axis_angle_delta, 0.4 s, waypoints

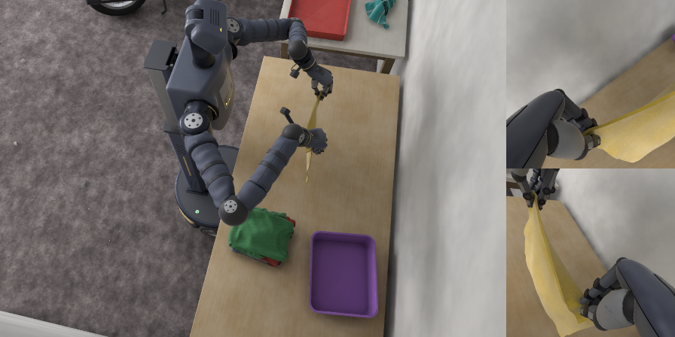R 468 -127 1082, -6 9 -99, 82 57 0, 0, tips 14 38 125, 21 49 125, 3 52 126, -13 47 122, -27 49 110. L 473 101 1082, 7 -13 -99, -99 13 -8, 0, tips 14 -40 124, 21 -53 126, 4 -50 125, -13 -46 122, -28 -49 110. Base. Camera 441 -902 2382, -11 44 -89, 98 21 -2

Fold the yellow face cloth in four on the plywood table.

right position: 0.0 0.0 0.0; thumb: 0.6 3.6 -1.9; index: -0.2 -2.1 -1.0; middle: 0.1 -1.2 -0.6; ring: 0.0 0.1 0.0; little: 0.0 0.1 0.0
left position: 0.0 0.0 0.0; rotation: -0.86 0.17 0.47 0.1; thumb: 0.5 -3.6 -1.9; index: -0.2 2.3 -1.0; middle: 0.1 0.9 -0.5; ring: 0.0 0.0 0.0; little: 0.0 0.0 0.0
base: 0.0 0.0 0.0
